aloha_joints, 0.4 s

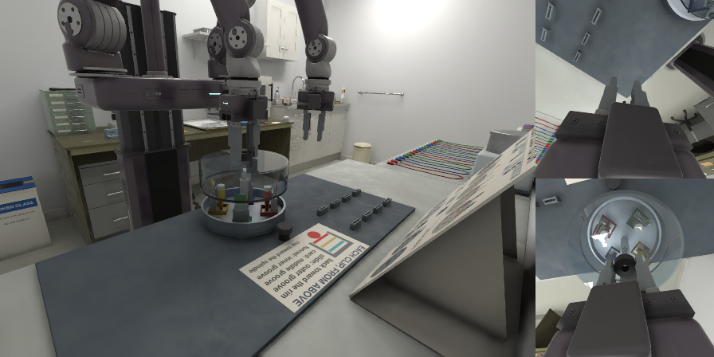R joints -28 24 36 95 0 25 28, 387 -19 987, 0 0 -100, 0 -100 0, 37. L joints 8 18 38 102 1 23 -72, 393 234 997, 0 -1 -100, -89 -46 1, 28. Torso joints 823. Base. Camera 815 -388 1129, -65 68 -34, 71 70 3
[0.137, 0.307, 0.669, 1.772, 0.017, 0.395, -1.249, 0.30, -0.482, 0.420, 0.628, 1.651, -0.007, 0.442, 0.492, 0.40, 0.823, 0.000, 0.000, 0.000]

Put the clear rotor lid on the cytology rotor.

[0.137, 0.308, 0.668, 1.771, 0.018, 0.395, -1.249, 0.30, -0.483, 0.440, 0.635, 1.641, -0.007, 0.426, 0.495, 0.30, 0.823, 0.000, 0.000, 0.000]
